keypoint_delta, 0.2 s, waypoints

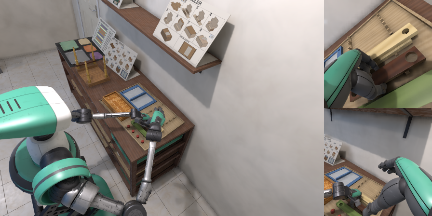R 34 799 680, -27 77 58, 49 -41 77, 96, tips 15 -12 123, 21 106 124, 4 106 125, -13 107 122, -28 104 102. L 11 1165 901, 1 100 -1, -72 0 -69, 18, tips 15 -24 124, 15 -70 125, 6 -44 68, -10 -40 61, -21 -39 55. Base. Camera 1191, 9 72 69, 99 -12 0

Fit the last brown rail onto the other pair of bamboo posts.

R500500500t500500500i500500500m500500500r500500500l500500500 L500498500511501510490501490t501487497i502513497m500500497r500499497l500499498 B500500500
